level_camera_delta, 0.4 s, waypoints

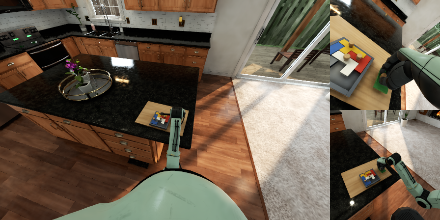R 92 713 542, 0 100 0, 32 -1 95, 9, tips 20 42 148, 30 70 150, 8 69 150, -13 49 73. Base. Camera 779, 0 74 67, 100 0 0

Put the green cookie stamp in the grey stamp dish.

R500474500500500500491t501508498i499496499m500496498r500501496 B500500500
